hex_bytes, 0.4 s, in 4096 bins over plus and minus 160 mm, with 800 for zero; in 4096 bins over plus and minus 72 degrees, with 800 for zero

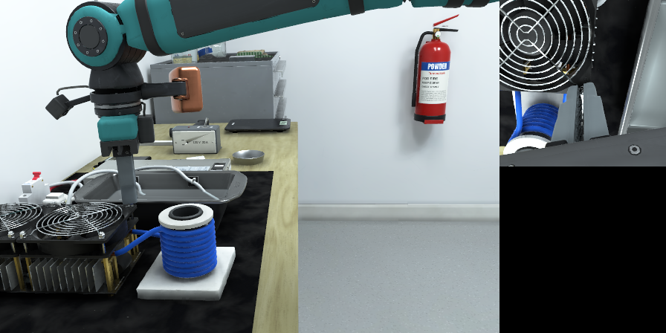R -186 223 611, 0 100 0, -20 0 98, 4. Camera 328, -1 29 96, 100 4 0

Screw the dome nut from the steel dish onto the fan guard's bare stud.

7FF7F18017F67FD7F6D29
